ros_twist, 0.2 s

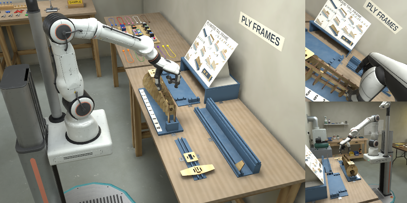R 531 137 219, 1 1 -100, 100 1 1, 46, tips 22 20 176, 21 113 178, 9 62 105, -14 57 94, -30 56 85. Base. Camera 101 -1164 1051, 21 80 -56, 97 -26 0

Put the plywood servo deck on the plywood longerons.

twist: {linear: {x: 0.011, y: -0.236, z: -0.040}, angular: {x: 0.00, y: 0.00, z: 0.00}}
gripper: {position: 0.046}
thumb: {thumb_x: 0.000, thumb_y: 0.000, thumb_z: 0.000}
index: {index_x: 0.000, index_y: 0.000, index_z: 0.000}
middle: {middle_x: 0.000, middle_y: 0.000, middle_z: 0.000}
ring: {ring_x: 0.000, ring_y: 0.000, ring_z: 0.000}
little: {little_x: 0.000, little_y: 0.000, little_z: 0.000}
cmd_vel: {linear: {x: 0.000, y: 0.000}, angular: {z: 0.00}}
